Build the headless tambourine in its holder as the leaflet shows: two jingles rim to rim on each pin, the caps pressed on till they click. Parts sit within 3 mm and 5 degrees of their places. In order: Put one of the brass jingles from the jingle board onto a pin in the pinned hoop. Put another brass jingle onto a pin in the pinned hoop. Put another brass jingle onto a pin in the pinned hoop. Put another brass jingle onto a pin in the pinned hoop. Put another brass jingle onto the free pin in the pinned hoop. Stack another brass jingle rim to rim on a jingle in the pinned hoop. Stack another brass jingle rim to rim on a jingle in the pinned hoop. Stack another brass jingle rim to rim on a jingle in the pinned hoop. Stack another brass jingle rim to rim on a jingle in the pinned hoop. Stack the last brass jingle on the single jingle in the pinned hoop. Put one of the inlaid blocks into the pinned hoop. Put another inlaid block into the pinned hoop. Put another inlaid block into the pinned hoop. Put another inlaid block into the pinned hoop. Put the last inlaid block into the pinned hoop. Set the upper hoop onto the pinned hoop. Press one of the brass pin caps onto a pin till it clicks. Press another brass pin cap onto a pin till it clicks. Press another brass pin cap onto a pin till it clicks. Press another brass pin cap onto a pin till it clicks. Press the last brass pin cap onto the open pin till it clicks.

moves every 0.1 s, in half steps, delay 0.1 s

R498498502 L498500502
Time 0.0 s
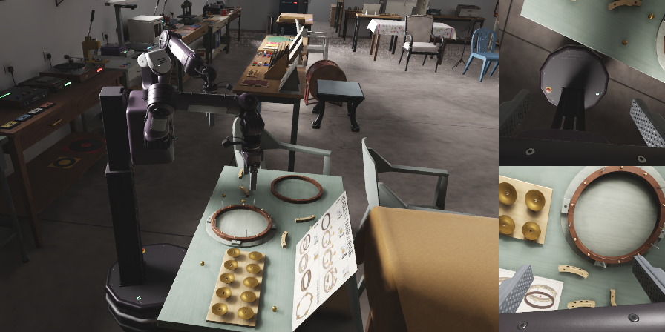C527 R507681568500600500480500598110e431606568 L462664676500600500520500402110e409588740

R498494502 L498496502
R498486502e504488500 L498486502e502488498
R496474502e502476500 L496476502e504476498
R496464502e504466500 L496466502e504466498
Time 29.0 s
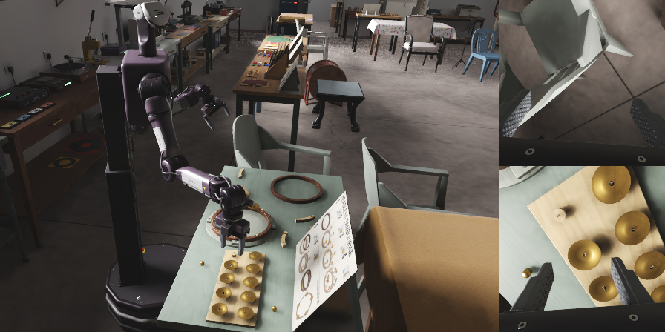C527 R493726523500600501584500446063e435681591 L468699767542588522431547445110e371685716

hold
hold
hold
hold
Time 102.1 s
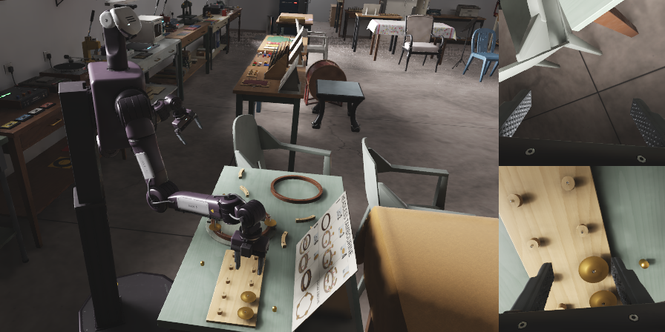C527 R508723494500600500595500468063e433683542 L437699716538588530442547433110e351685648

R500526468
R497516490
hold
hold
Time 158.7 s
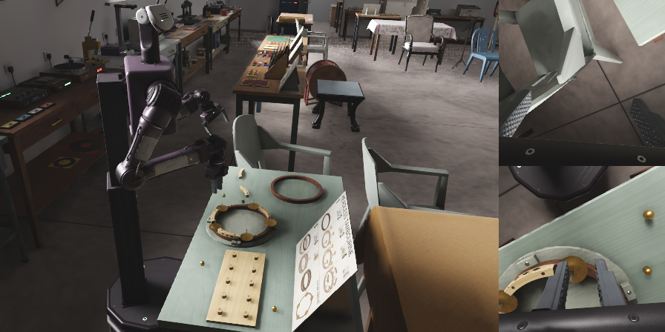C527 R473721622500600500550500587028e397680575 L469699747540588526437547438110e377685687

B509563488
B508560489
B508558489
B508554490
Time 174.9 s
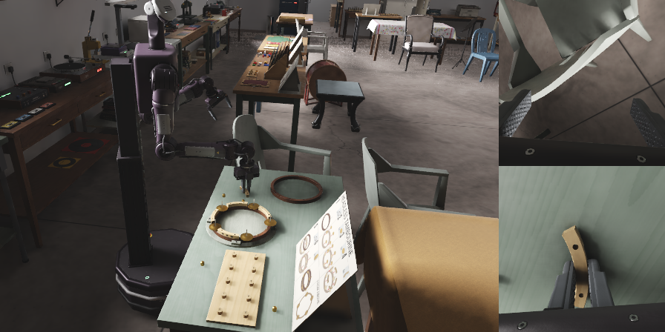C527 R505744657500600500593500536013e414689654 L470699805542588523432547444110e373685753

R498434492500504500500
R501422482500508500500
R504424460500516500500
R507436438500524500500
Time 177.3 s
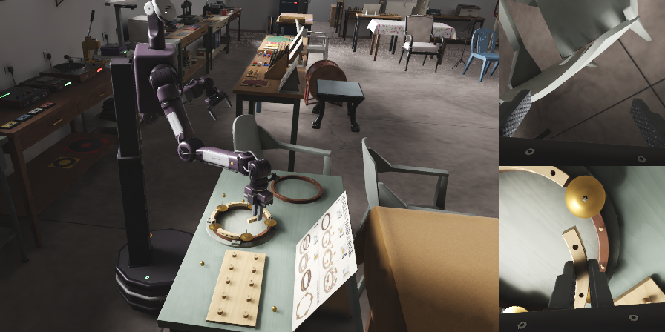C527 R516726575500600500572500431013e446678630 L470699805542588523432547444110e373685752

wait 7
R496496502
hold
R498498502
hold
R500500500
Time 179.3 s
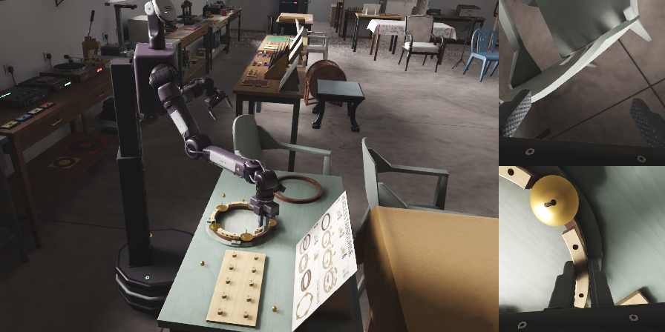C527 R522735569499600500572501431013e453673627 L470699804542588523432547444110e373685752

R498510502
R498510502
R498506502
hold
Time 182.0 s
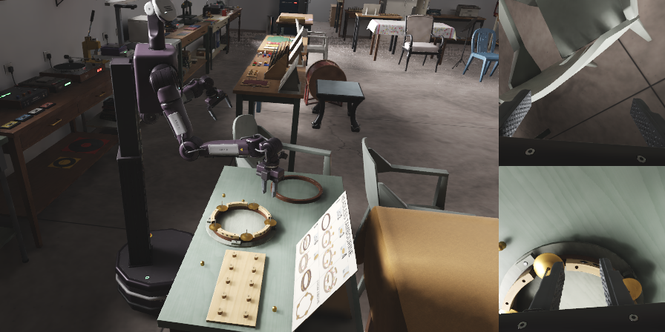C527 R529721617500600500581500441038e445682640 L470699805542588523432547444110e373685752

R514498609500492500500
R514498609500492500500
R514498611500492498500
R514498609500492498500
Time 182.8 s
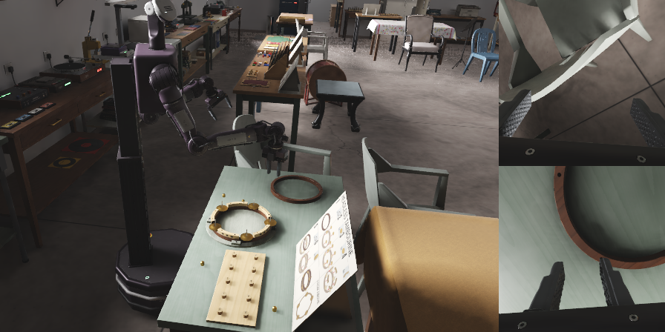C527 R537723665500600500588500453038e449681653 L470699805542588523432547444110e372685752

R510538579502494498500
R505544552
R501538524
R498522506
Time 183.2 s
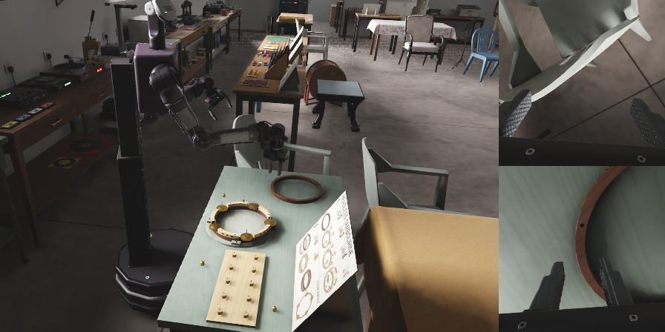C527 R539731679500600500590500456038e452679661 L470699805542588523432547444110e372685752

hold
hold
hold
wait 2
R500498498
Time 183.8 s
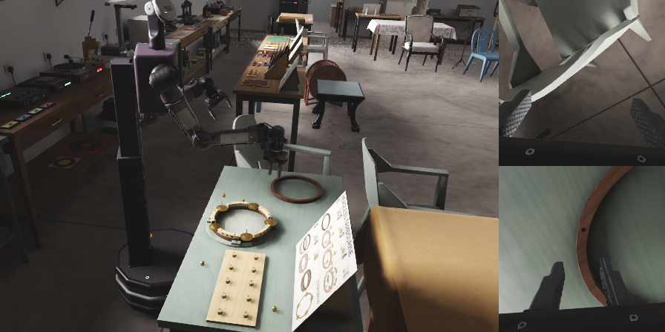C527 R539733680500600500590500456038e451680662 L470699805542588523432547444110e372685752

hold
R498500498
R498500498
hold
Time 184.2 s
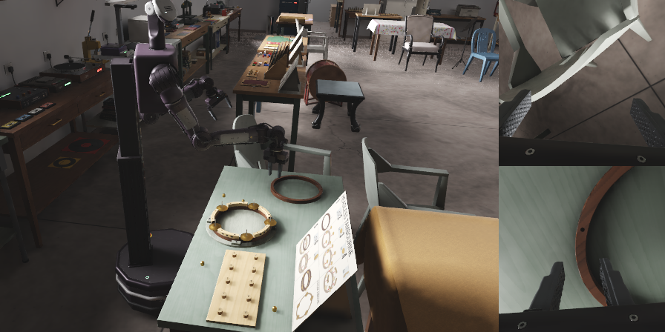C527 R539733679500600500590500456038e451679662 L470699805542588523432547444110e372685752

hold
R498512500
R498526500
R498534500
R498538500
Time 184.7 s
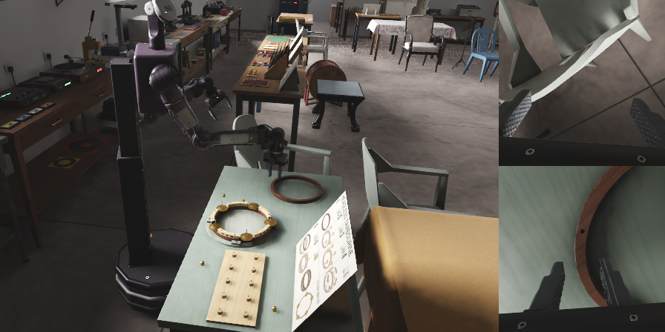C527 R539736679500600500590500456038e451679663 L470699805542588523432547444110e372685752

R498534500
R496524500500498500500
R496512500
hold
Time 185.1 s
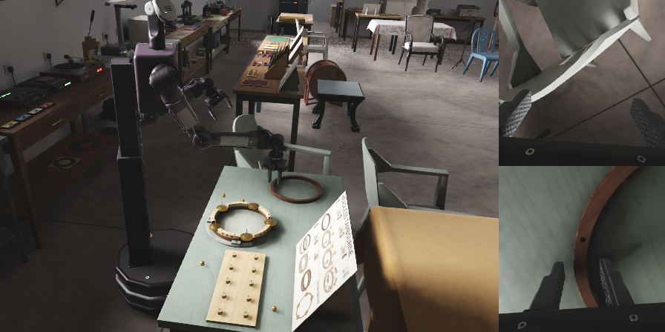C527 R539744679500600500590500456038e451679665 L470699805542588523432547444110e372685752

hold
R500498498500500500462
hold
hold
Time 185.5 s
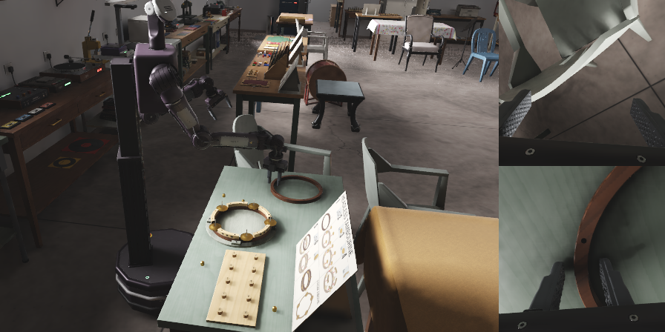C527 R539744679500600500590500457038e452679665 L470699805542588523432547444110e372685752

hold
hold
hold
hold
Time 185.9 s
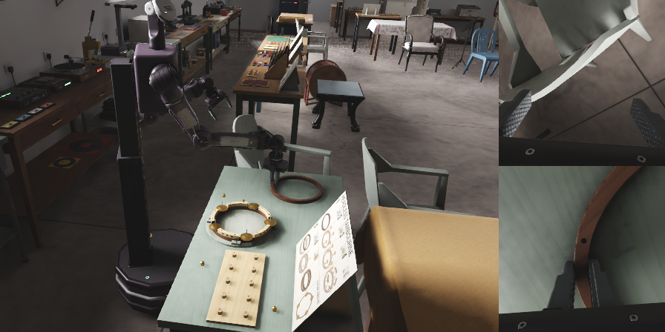C527 R539744679500600500590500456014e452679665 L470699805542588523432547444110e372685752

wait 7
R498478500
R496452498500502500500
R492428492500506498500
R487418481500512498500
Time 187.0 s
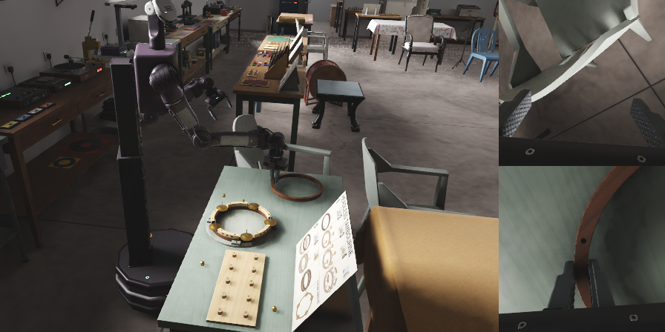C527 R539739679500600500590500456014e451679664 L470699805542588523432547444110e372685752

R480424465498522500500
R470442452500530502500
R467462444500534500500
R465478442500536500500e472512464
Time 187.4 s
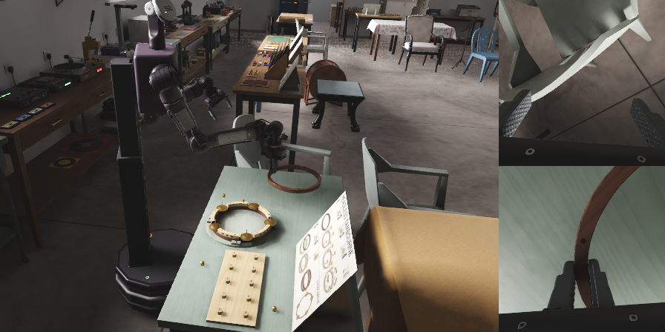C527 R535724673500600500582500442014e449681656 L470699805542588523432547444110e372685752

R465488442500538500500
R465494442498538500500
R467498444498536500500
R467500444500536500500
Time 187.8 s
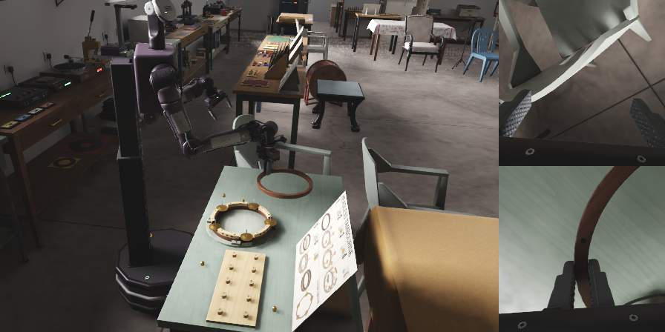C527 R527721660500600500562500421014e442684647 L470699805542588523432547444110e372685752

R465498444500536500500
R465498444498536500500
R465498444498536500500
R465498444500536500500
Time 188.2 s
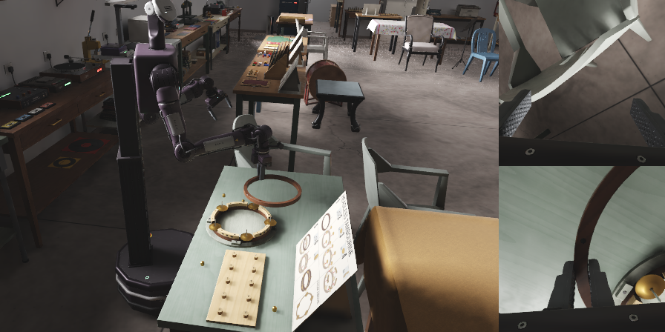C527 R520721647500600500537500407014e436685641 L470699805542588523432547444110e373685752

R465500444498536500500
R465500444498536500500
R465502444498536500500
R467504446500534500500
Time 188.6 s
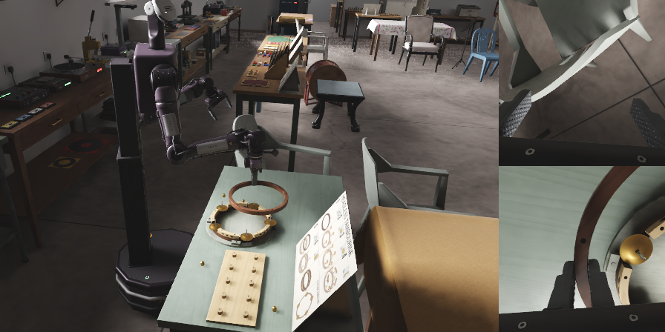C527 R512721635500600501510500400014e429685635 L470699805542588523432547444110e373685752

R472506456500528500500
R478508469498522502500
R487504483498512502500
hold
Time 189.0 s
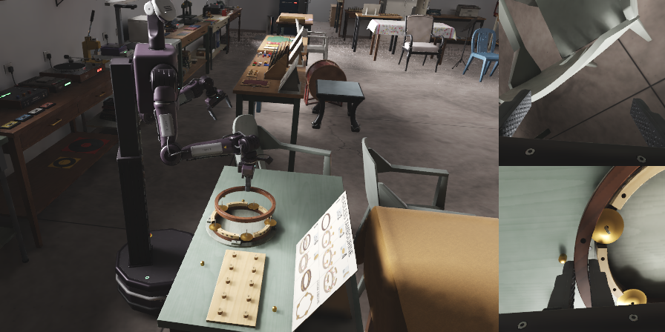C527 R506723625500600501487501401014e424685633 L470699805542588523432547444110e373685752

R498498500498500500500
hold
hold
hold
hold
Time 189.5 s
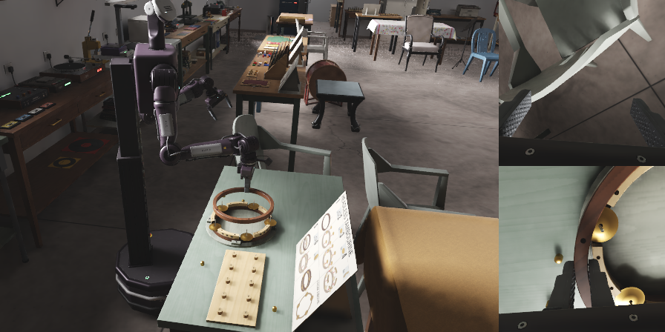C527 R506723624500600500485500401014e424685633 L470699805542588523432547444110e373685753

hold
hold
hold
R498498502
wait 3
R495500484496502500500
R492506468496502502500
R491512472496502502500
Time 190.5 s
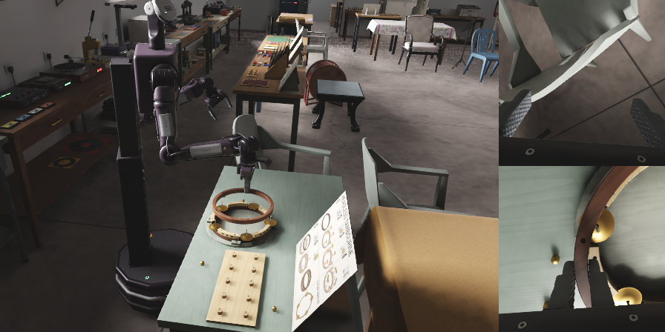C527 R506724622500600499485499401014e424685632 L470699805542588523432547444110e373685752

R495516484
R496514494
R498508500
R498506500
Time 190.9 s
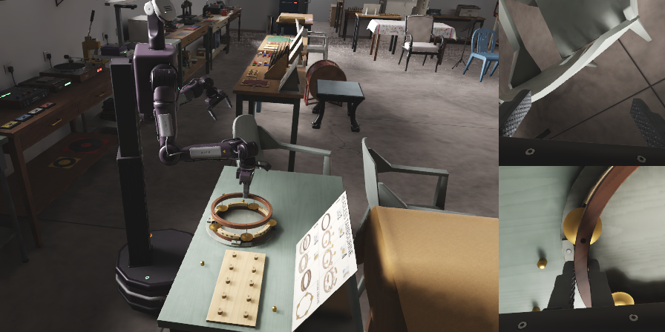C527 R505728619499600498484498401014e423686634 L470699805542588523432547444110e373685752

R498506500
R498506500
R498506500
R498510502500500498500
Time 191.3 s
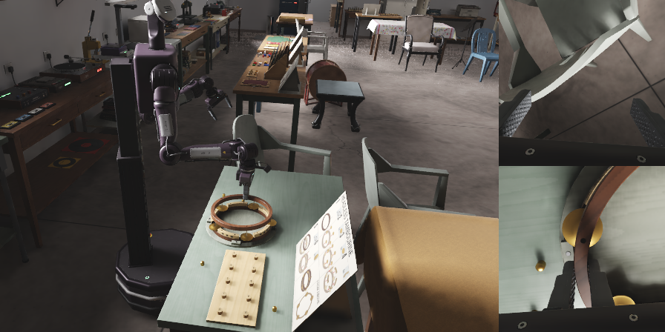C527 R505729619499600498484498401014e423686635 L470699805542588523432547444110e373685753

R496516502
R498518500502500500500
R498516500
R498510502
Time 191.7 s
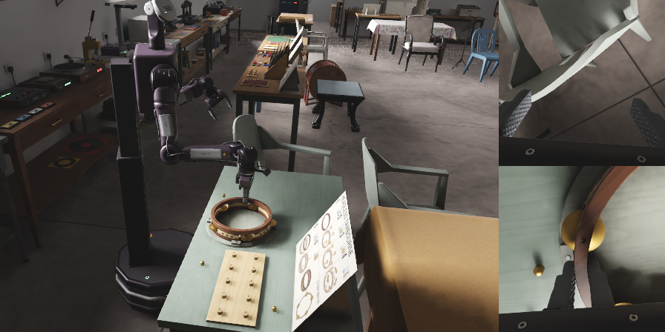C527 R505733619499600500484500401014e424687639 L470699805542588523432547444110e373685753

R498502500
hold
hold
R498500500500500500514
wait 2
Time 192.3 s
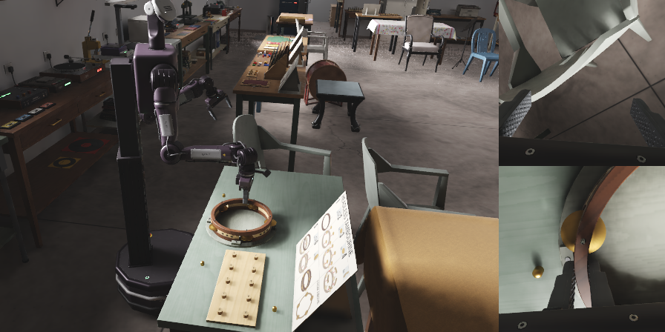C527 R505734619500600500484500401014e424687640 L470699805542588523432547444110e373685753

hold
hold
hold
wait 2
R498476502500500500504
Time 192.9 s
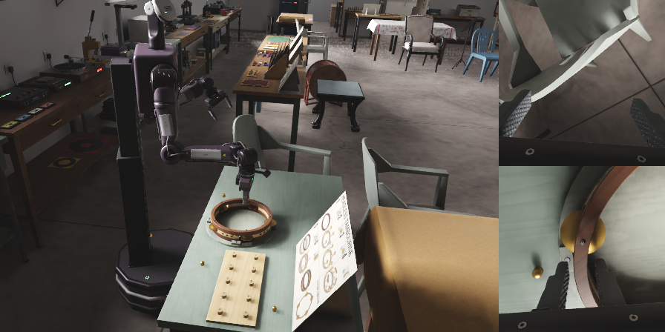C527 R505734619500600500484500401028e424687640 L470699805542588523432547444110e373685753

R498454504500498500500
R495442518500490500500
R490444536500480500500
R487464547500470500500
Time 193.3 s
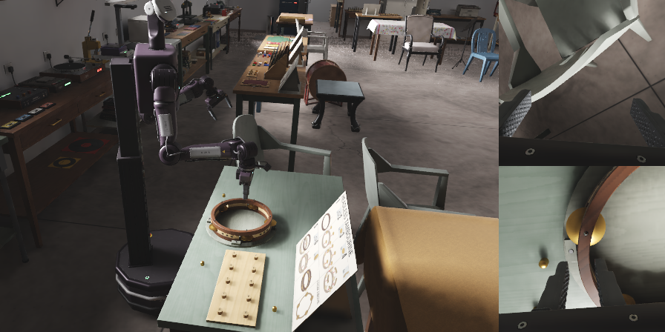C527 R505726620500600500488500401029e423686634 L470699805542588523432547444110e373685752

R487490555502466500500
R489522556502468500500
R489546548500472500500
R493550528500482500500
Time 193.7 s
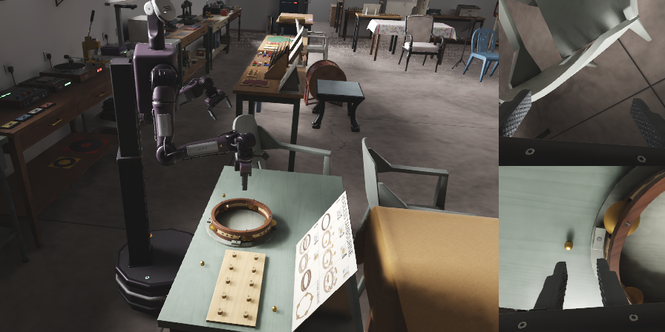C527 R503724632500600500511500401032e419686634 L470699805542588523432547444110e373685753

R495542512500492498500
R498522504
R498506500500500500500
hold
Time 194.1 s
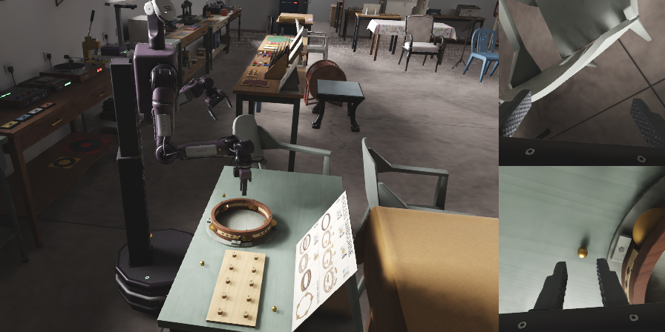C527 R502733636500600500520500402032e417688641 L470699805542588523432547444110e373685753

R498498500
R498500500
R504512498
R512524499
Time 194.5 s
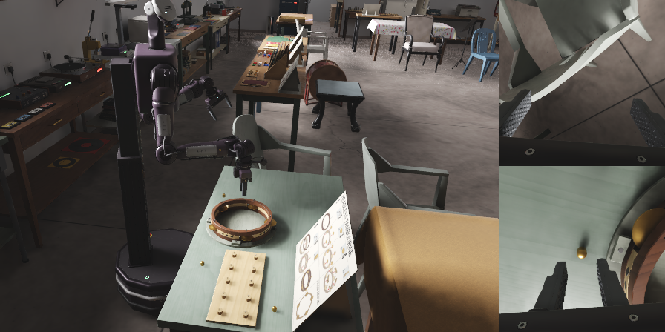C527 R502733635500600500520500402032e417688641 L470699805542588523432547444110e373685753

R514534499
R514538499
R506534500
R500526500
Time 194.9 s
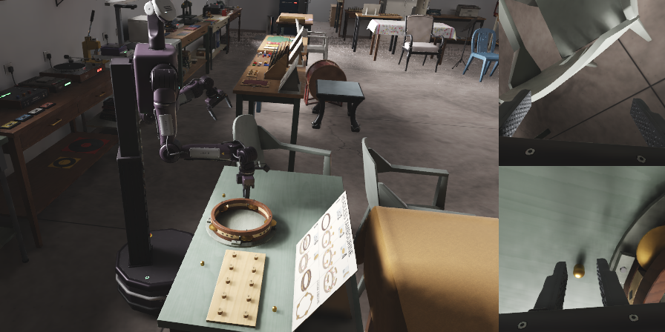C527 R505741635500600500520500402032e421688647 L470699805542588523432547444110e373685753

R498514500
hold
hold
R498498498500500500468
hold
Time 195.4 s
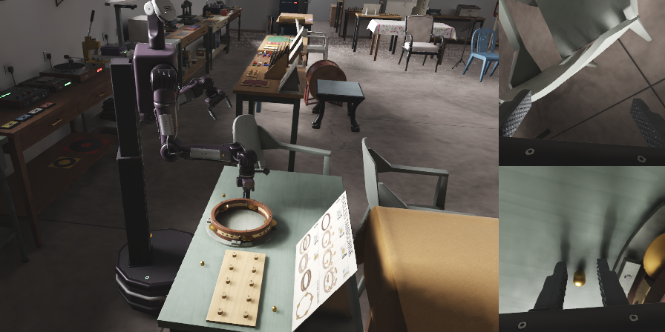C527 R505744635500600500520500402032e421688650 L470699805542588523432547444110e373685752

hold
hold
hold
hold
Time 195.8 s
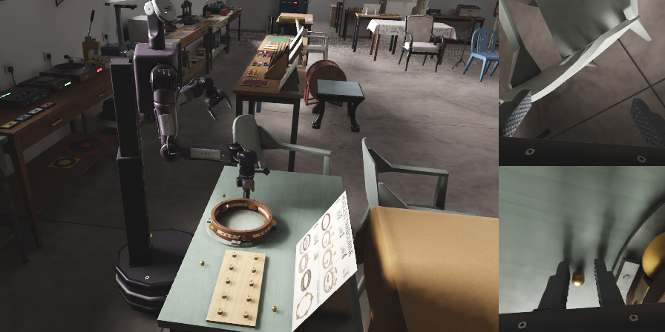C527 R505744635500600500520500402019e421688650 L470699805542588523432547444110e373685752

hold
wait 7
R498498502500500500532
hold
hold
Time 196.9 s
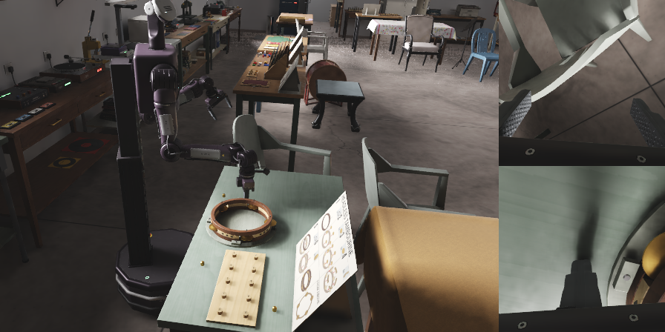C527 R505744635500600500520500402000e421688650 L470699805542588523432547444110e373685753

hold
hold
hold
hold
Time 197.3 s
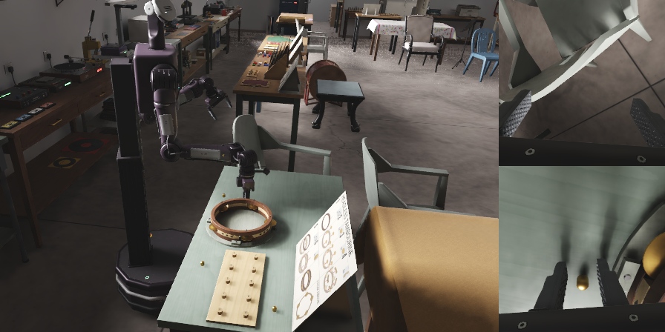C527 R505744635500600500520500402032e421688650 L470699805542588523432547444110e373685753

hold
R496486500
R492474500
R486462501
R484456501
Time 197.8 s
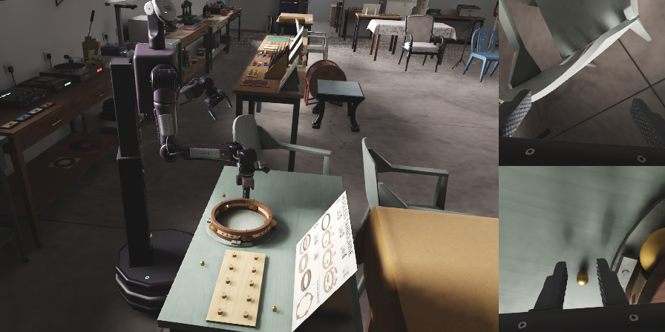C527 R505741635500600500520500402032e420688648 L470699805542588523432547444110e373685752

R486462501
R490472501
R494484502
hold
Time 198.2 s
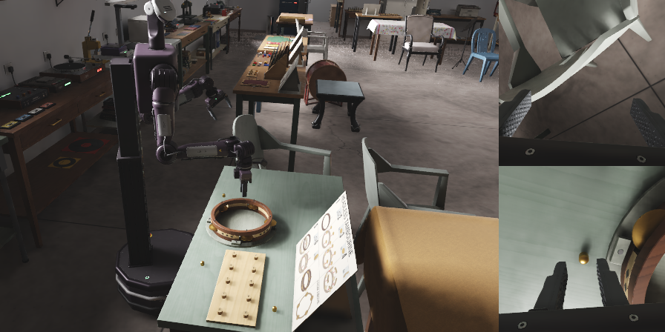C527 R502733635500600500520500402032e418688641 L470699805542588523432547444110e373685752

hold
hold
R504498500500490500500
R508498498500480500500
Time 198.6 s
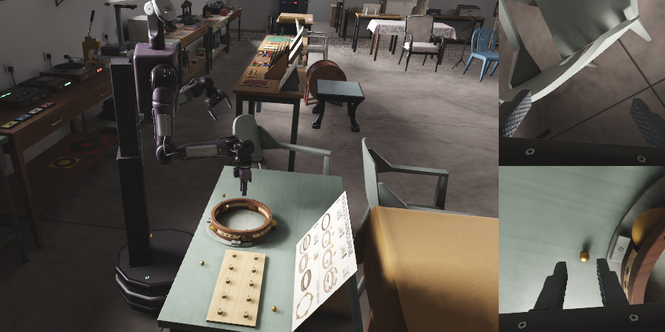C527 R502733635500600500521500402032e418687640 L470699805542588523432547444110e373685753

R508500498500476498500
R510500499500476498500
R510498501500478500500
R508498500500480500500
